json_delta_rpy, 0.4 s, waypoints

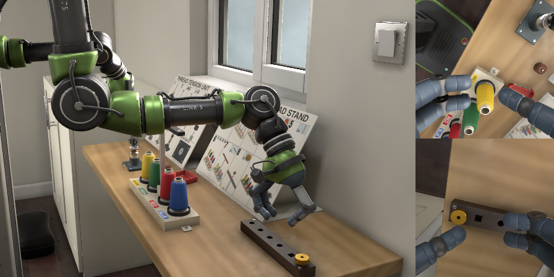R 461 -353 104, -2 -1 -100, -41 91 0, 38, tips 0 -28 129, 12 27 131, -12 27 131. L 248 242 190, 0 0 -100, 86 52 0, 27, tips 0 23 129, 12 -21 130, -12 -21 130. Base. Camera 28 -1095 513, 33 90 -27, 94 -34 1

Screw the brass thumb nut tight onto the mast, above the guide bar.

{"right": {"position": {"x": 35.1, "y": -34.4, "z": -37.6}, "rotation": {"roll": 0.4, "pitch": -1.0, "yaw": -18.2}, "thumb": {"thumb_x": 0.0, "thumb_y": -0.3, "thumb_z": 0.2}, "index": {"index_x": 0.0, "index_y": -0.5, "index_z": -0.4}, "middle": {"middle_x": 0.0, "middle_y": -0.1, "middle_z": 0.1}}, "left": {"position": {"x": 0.4, "y": -0.3, "z": 0.0}, "rotation": {"roll": 0.1, "pitch": 0.0, "yaw": 0.0}, "grip": 0.22, "thumb": {"thumb_x": 0.0, "thumb_y": 0.1, "thumb_z": 0.1}, "index": {"index_x": 0.0, "index_y": 0.0, "index_z": -0.1}, "middle": {"middle_x": 0.0, "middle_y": 0.8, "middle_z": 0.0}}, "base": {"forward": 0.1, "left": 0.0, "turn_left": 0.0}}
